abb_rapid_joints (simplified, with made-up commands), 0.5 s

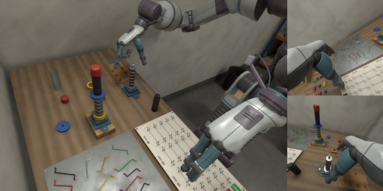R joints -8 47 24 132 55 -69 35, 485 -391 149, 8 36 -93, 98 -17 2, 83, tips 23 -12 153, 21 128 153, 8 54 93. L joints 65 47 -49 132 41 -100 62, 584 143 256, 0 0 -100, -100 0 0, 119, tips 21 13 152, 30 -130 154, 6 -130 154. Torso joints 538. Base. Camera 874 216 644, -46 -56 -69, -83 55 11
T_ROB_R: MoveAbsJ [-7.9,47.2,23.6,132.0,54.7,-68.9,35.2], v10, fine, tool0;
T_ROB_R: g_MoveTo 82.6;
T_ROB_R: Set_thumb [23.2,-11.8,152.5];
T_ROB_R: Set_index [21.4,128.0,153.1];
T_ROB_R: Set_middle [8.4,54.4,92.7];
T_ROB_L: MoveAbsJ [65.2,46.9,-49.1,131.8,41.4,-99.6,62.1], v10, fine, tool0;
T_ROB_L: g_MoveTo 119.0;
T_ROB_L: Set_thumb [21.3,13.5,151.9];
T_ROB_L: Set_index [29.9,-129.6,153.6];
T_ROB_L: Set_middle [5.8,-130.1,154.5];
Set_torso [538.5];
Set_base [0.0,0.0,0.0];

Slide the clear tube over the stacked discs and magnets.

T_ROB_R: MoveAbsJ [-4.5,49.6,21.0,128.0,56.6,-68.0,33.0], v40, fine, tool0;
T_ROB_R: g_MoveTo 73.5;
T_ROB_R: Set_thumb [21.8,-4.9,153.6];
T_ROB_R: Set_index [21.4,119.2,154.7];
T_ROB_R: Set_middle [8.4,54.7,92.3];
T_ROB_L: MoveAbsJ [65.2,46.7,-49.2,131.6,41.3,-99.6,62.0], v10, fine, tool0;
Set_base [0.0,-0.1,0.0];
